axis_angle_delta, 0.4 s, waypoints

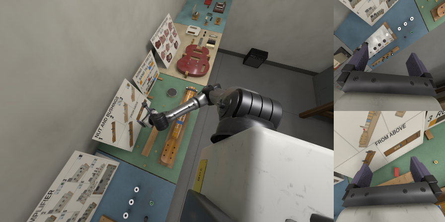R 410 -266 192, 71 -19 -68, -28 -96 -3, 94. L 293 376 534, 25 -16 -95, -74 -67 -8, 94. Base. Head -69 66. Camera 182 -56 890, 15 -39 -91, -93 -36 0

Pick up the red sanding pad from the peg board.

right position: -0.7 -0.5 -0.5; rotation: -0.56 0.79 -0.24 2.1
left position: 0.0 0.0 0.0
base: 0.0 0.0 0.0
head: 0.1 0.0
